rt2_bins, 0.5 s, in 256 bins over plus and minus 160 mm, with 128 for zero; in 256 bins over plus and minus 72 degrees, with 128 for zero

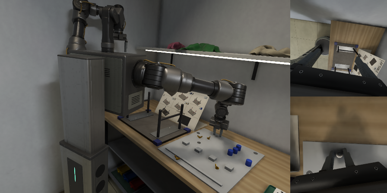R 569 -521 22, 28 -3 -96, -10 -100 0, 28. L 450 260 527, 0 0 -100, 90 -44 0, 110. Base. Camera -601 -594 573, 83 47 -29, 51 -86 6

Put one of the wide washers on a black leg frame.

0 128 132 142 128 129 131 254 128 128 128 128 128 128 0 128 128 128
